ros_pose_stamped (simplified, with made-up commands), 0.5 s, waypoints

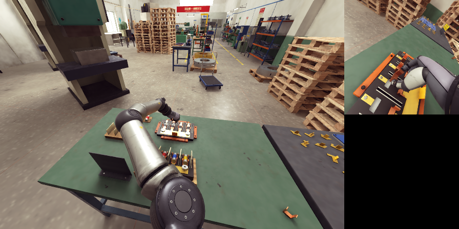R 155 -702 920, 7 -33 -94, -100 2 -8, 13, tips 13 20 105, 13 55 106, 6 38 53, -9 35 47. Base. Head -80 38. Camera 66 -88 1457, 14 -78 -62, -98 -17 0
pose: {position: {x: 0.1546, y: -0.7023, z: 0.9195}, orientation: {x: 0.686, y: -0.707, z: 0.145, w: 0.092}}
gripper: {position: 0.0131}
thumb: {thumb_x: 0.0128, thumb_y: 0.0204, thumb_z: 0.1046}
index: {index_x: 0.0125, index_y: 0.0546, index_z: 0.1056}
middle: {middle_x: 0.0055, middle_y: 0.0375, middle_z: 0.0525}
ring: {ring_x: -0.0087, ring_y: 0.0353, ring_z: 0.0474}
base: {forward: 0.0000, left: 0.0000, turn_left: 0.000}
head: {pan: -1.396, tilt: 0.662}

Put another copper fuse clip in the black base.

pose: {position: {x: 0.1632, y: -0.7062, z: 0.9029}, orientation: {x: 0.689, y: -0.704, z: 0.149, w: 0.091}}
gripper: {position: 0.0000}
thumb: {thumb_x: 0.0137, thumb_y: 0.0325, thumb_z: 0.1016}
index: {index_x: 0.0144, index_y: 0.0422, index_z: 0.1022}
middle: {middle_x: 0.0055, middle_y: 0.0376, middle_z: 0.0524}
ring: {ring_x: -0.0086, ring_y: 0.0350, ring_z: 0.0481}
base: {forward: 0.0001, left: 0.0000, turn_left: 0.000}
